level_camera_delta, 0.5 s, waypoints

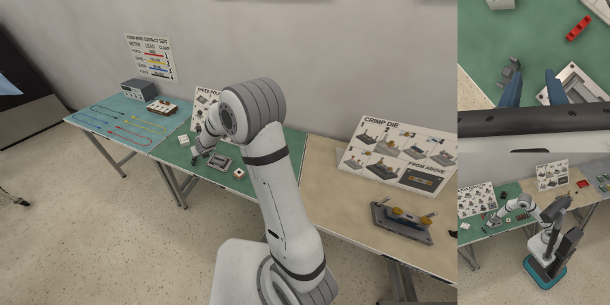R -146 597 578, -23 80 56, 91 -4 42, 32. Base. Head 9 46. Camera 687, 0 72 69, 100 0 0

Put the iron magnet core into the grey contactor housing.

R445510498508553506500 B500500500
